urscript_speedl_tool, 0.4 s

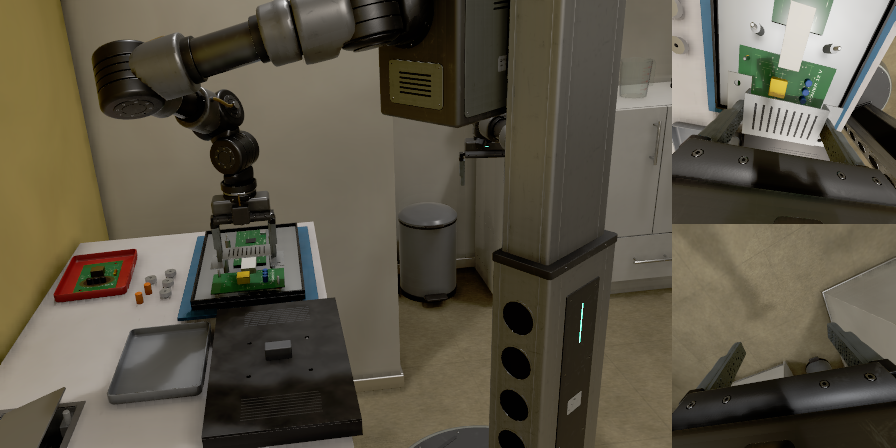R 385 620 1816, 0 100 0, -99 0 12, 110. L -213 543 1227, 0 100 -1, 100 0 9, 95. Base. Camera 645, -2 37 93, 100 6 0

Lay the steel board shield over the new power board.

speedl(in_tool([0.000, 0.000, 0.000, 0.00, 0.00, 0.00]), a=5) # right
rq_move(0) # right
speedl(in_tool([0.038, -0.010, 0.000, 0.00, 0.00, 0.00]), a=5) # left
rq_move(45) # left
set_base([0.000, 0.000, 0.000])
